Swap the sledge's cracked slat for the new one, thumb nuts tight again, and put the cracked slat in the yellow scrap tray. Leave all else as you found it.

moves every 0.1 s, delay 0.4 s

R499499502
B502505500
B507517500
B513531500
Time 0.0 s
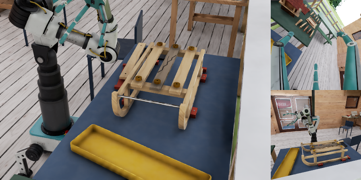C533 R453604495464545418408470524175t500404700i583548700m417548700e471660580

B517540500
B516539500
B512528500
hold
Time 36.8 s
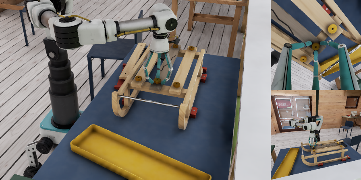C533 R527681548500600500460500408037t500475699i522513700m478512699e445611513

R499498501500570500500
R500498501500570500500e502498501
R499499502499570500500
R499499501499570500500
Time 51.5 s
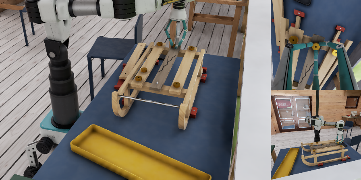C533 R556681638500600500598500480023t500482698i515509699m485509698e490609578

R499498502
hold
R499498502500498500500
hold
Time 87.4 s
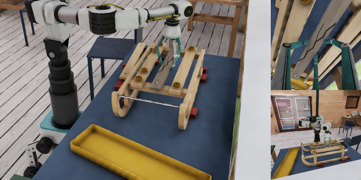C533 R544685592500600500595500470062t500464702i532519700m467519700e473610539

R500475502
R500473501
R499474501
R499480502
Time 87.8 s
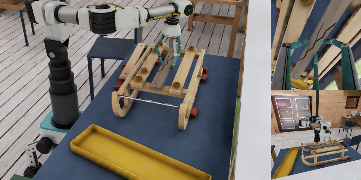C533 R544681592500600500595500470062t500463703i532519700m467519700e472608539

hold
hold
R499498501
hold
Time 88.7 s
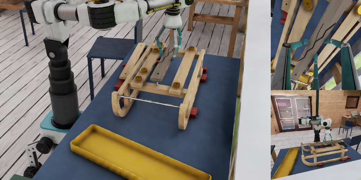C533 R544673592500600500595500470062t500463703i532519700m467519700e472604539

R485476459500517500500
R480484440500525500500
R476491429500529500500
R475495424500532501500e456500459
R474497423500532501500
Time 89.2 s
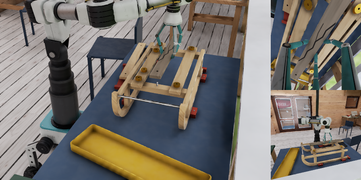C533 R543667589500600500594500465062t500463703i532519700m468519700e469601536

R474498423500533501500
R474498424499533501500
R474498423499533500500
R474498423499533500500
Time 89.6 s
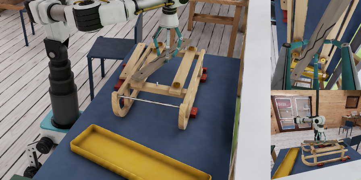C533 R535664563500600500575500434062t500463703i532519700m468519700e456601523

R474498422499533500500
R474498422500533500500
R474498423500533500500e467502484
R474498423499533500500
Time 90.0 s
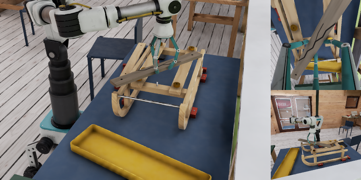C533 R527664538500600500546500411062t500463703i532519700m468519700e442603513

R474498423499532500500
R474498422499532500500
R474498422499532500500
R474501423499533500500
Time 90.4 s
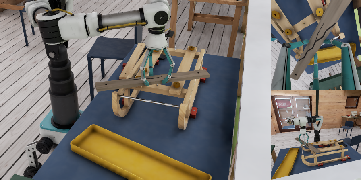C533 R519665513500600501511501401062t500463703i532519700m468519700e430604507

R474511427499531501500
R476525433499529500500
R481544448499523500500
R486560463499516500500
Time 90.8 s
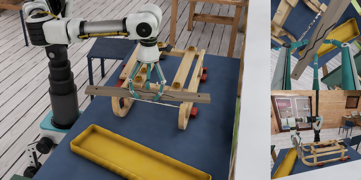C533 R511665487500600500475501403062t500463703i532519700m468519700e424605505

R492571481
R496574492499504500500e503526500
R498568499
R499556501
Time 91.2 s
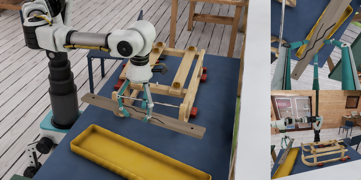C533 R505674469500600501451501413062t500463703i532519700m468519700e422610504

R499536502
hold
hold
hold
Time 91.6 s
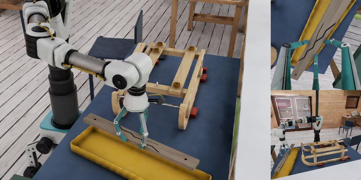C533 R504700465499600500446500416062t500463703i532519700m468519700e423618504

hold
hold
hold
hold
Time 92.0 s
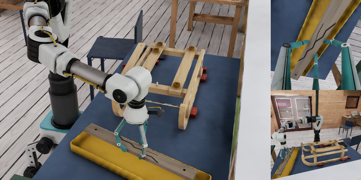C533 R504705465500600500446500416062t500463703i532519700m468519700e423620504

R499497502
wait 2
R499506502
R499517502
R499528502
R499534502
R499533502
R499530502
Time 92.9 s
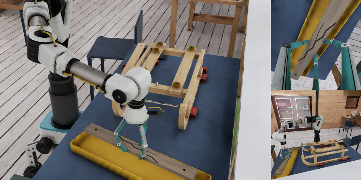C533 R504707465500600500446500416062t500463703i532519700m468519700e423620504

R499523502
R499518502
R499510501
R499504501500500499500
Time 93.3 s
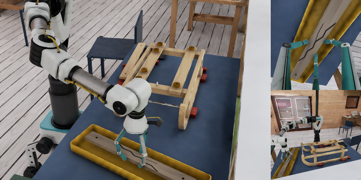C533 R504718465499600500446500416062t500463703i532519700m468519700e425625505

hold
R498498502
hold
hold
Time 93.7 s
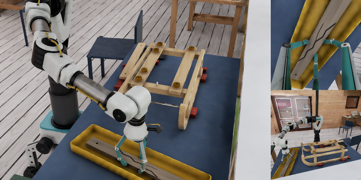C533 R504723465500600500446500416062t500463703i532519700m468519700e426627505

hold
Rt500509499i501500500m499500500
R499496502t500500499i500500501m500500501
R499486501t500499500i501500500m499500500
R499473501t500498500i501499500m499499500
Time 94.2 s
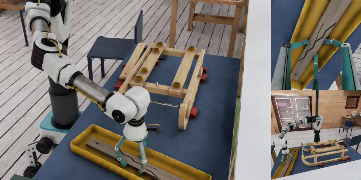C533 R504723465500600500446500416062t500463703i532519700m468519700e426627505

R499453502t500498500i502500499m498500499
R499436502499499500500t500496499i503501499m497501499
R498423503496497497500t500492498i507504499m493504499
R497417503492495494500t500491498i510505500m490506500
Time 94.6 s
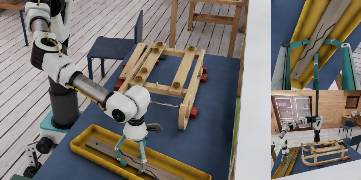C533 R504719465500600500446500416065t500461703i534520700m466520700e425626505

R496418505486493490500t500495498i506504500m494504500e458473491
R496423507481490487500i501501500m498501500e450479492
R498429514478487485500i498499500m502498500
R501436525478485484500t500501500
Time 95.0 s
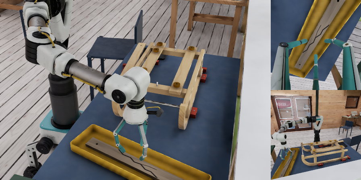C533 R504699465503600497448499414081t500453701i541524699m459524699e418618502

R509449544482483485500m502499500
R516464561487481487500
R522479575492480490500
R524489581495481492500
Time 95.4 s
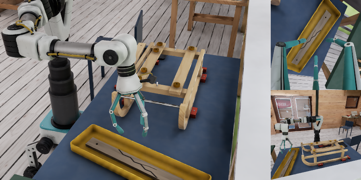C533 R505675467521595476459486410084t500452700i542524700m458524700e402612500

R524494583496481493500
R525496583496481493500e513496500
R525497583495481492500e518494501
R525496584495482492500e522492502
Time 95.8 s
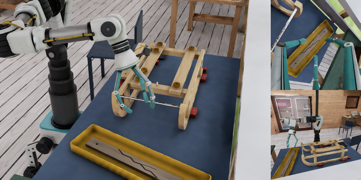C533 R512666488538588471476479405083t500453700i541524700m459524699e396613500

R524497584494482492500e527493504
R525497584494482492500e532493504
R524497584493482492500e538491507
R522498584492483493500
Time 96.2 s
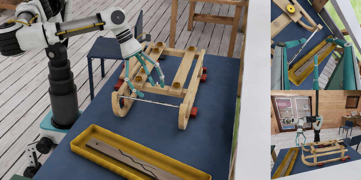C533 R521665514551582475494475404083t500453700i541524700m459524699e402611500

R518498585492483495500
R513499586492483498500
R506499587491483502500e559483522
R499500587491484507500
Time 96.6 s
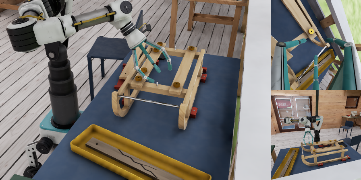C533 R530664541562576480510467406083t500453700i541524700m459524699e415607502

R492500587491484511500
R486502586492484515500
R481503585492483517500
R478503584493483518500e557481550
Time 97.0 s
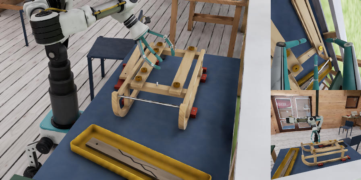C533 R534664569565574484527458413083t500453700i541524700m459524699e435602509

R477503584494483519500
R477503584494482519500
R477503584495482519500
R477504584496481519500
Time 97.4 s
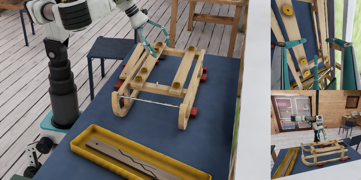C533 R527666599552585488552458426083t500453700i541524700m459524699e456596524

R476504584498481519500
R476505583498481519500
R477505583499480518500
R477505584500480517500
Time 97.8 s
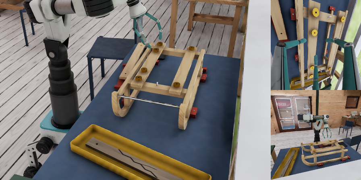C533 R519668626535593492573467440083t500453700i541524700m459524699e472592544

R477510583501480517500e525518566
R478518579502481516500e521523564
R482536567503484514500e517533554
R486555552503488511500e513541542
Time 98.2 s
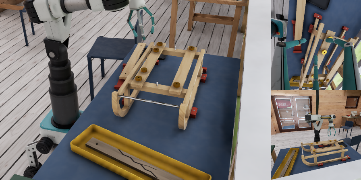C533 R512670650519598495588481456083t500453700i541524700m459524699e484595566

R491570532502492506500
R494577516
R496573506
R498562502
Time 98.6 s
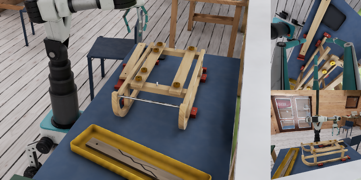C533 R505679673502600499596497474083t500453700i541524700m459524699e490603586

R499541501
hold
hold
hold
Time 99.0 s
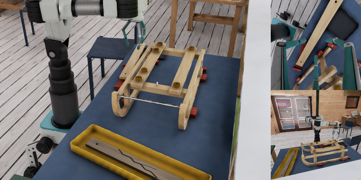C533 R503703677500600499597500477083t500453700i541524700m459524699e492617590

hold
hold
hold
R499500500
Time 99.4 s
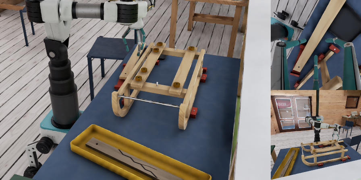C533 R503708677500600500597500477083t500453700i541524700m459524699e492620590

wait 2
R499509500
R499519501
R499527501
R499528501
R499525501
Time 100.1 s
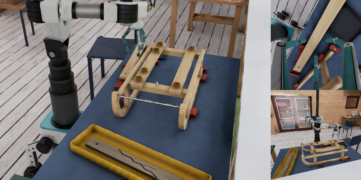C533 R503710676500600500597500477083t500453700i541524700m459524699e492620590

R499519501500500500500
R499512500
R500506500
hold
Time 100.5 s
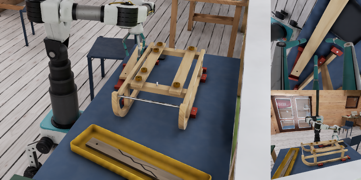C533 R503719677500600500597500477083t500453700i541524700m459524699e492625591

hold
hold
R499499501t500514500i491495500m508495500
Rt500518500
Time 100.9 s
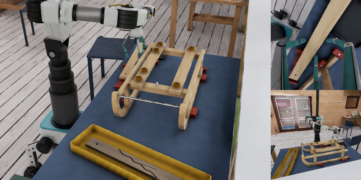C533 R503721676500600500597500477083t500453700i541524700m459524699e492627591

Rt500518500
Rt500517500i497497500m504497500
Rt500518499i496493499m506495500
Ri494489498m508491499
Ri493484497m509486498
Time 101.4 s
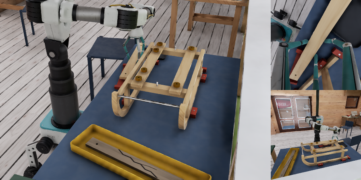C533 R503721676500600500597500477066t500465700i535522700m465522700e492627591

Ri492480497m510482497
Ri491477496m511480496
hold
hold
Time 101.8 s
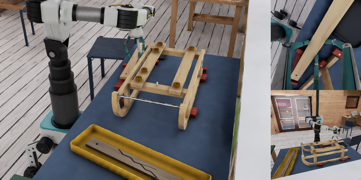C533 R503721676500600500597500477064t500467702i534523700m466523700e492627591

R499488501
R499474501
R499453501
R499436501
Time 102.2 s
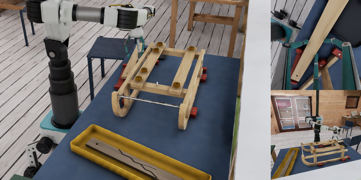C533 R503721676500600500597500477063t500463703i536516699m469519699e492627591

R499422501
R499415501
R499412500
R501413496
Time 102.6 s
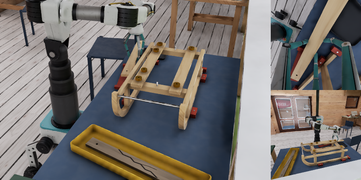C533 R503709676500600500597500477063t500462703i536516699m469518699e492620590

R508422482
R516434465500501501500
R525456446
R532476433500502500500
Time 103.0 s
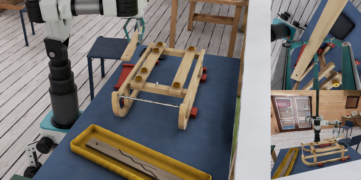C533 R503682676500600500597500477063t500462703i536515699m469518699e491606588

R535490425500502500500
R537496423499502500500
R537498422499502500500e481504446
R537499422499502500500e480502451
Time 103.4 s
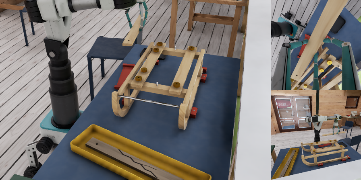C533 R509666665500600500597500476063t500462703i536515699m469518699e488599575

R537499422499502500500
R537498423499502500500
R537498423499502500500
R536500424500502500500
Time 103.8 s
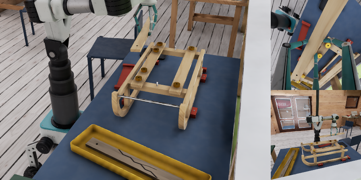C533 R523665636500600500597500474063t500462703i536515699m469518699e482600557

R534505427500502500500
R531512434
R522521453499502499500
R513527472
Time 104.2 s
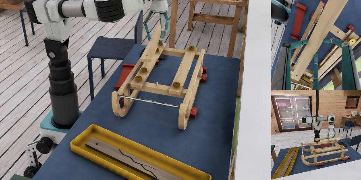C533 R535665611500600500596500472063t500462703i536515699m469518699e476602545

R505527489
R502522497
R500514500
hold
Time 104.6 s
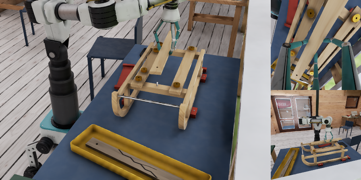C533 R543671593500600501595501470063t500462703i536515699m469518699e473606539

hold
hold
hold
R500499501501501502500
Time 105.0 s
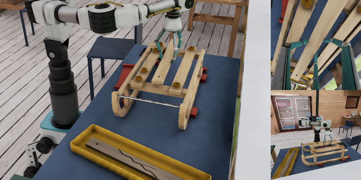C533 R544677592500600500595500470063t500462703i536515699m469518699e473609539

R500500501501502504500
R501500501502502506500
R501501501502502506500
R500502501
R499503501501501502500
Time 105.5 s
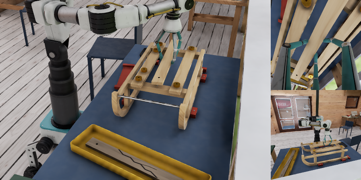C533 R544677592499600501595501469063t500462703i536515699m469518699e473609539

R499504501
R499505501
R499506501
R499507501
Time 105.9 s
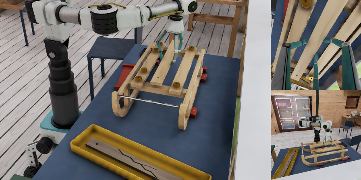C533 R544678592494600503594507467063t500462703i536515699m469518699e474610541

R499508501
R499509501
R499509501
R499508501
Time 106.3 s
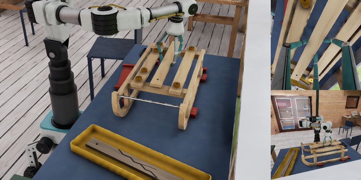C533 R544681592493600503594507467063t500462703i536515699m469518699e474611541

hold
hold
hold
Rt500516497i498503500m499501500
